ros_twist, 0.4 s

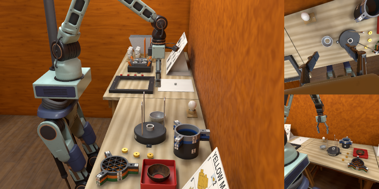R 485 -15 242, 0 -1 -100, 0 -100 1, 106. Base. Camera 505 -1315 718, -7 92 -39, 100 7 -1

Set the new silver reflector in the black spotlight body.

twist: {linear: {x: -0.002, y: 0.074, z: -0.218}, angular: {x: 0.00, y: 0.00, z: 0.00}}
gripper: {position: 0.106}
cmd_vel: {linear: {x: 0.000, y: 0.000}, angular: {z: 0.000}}
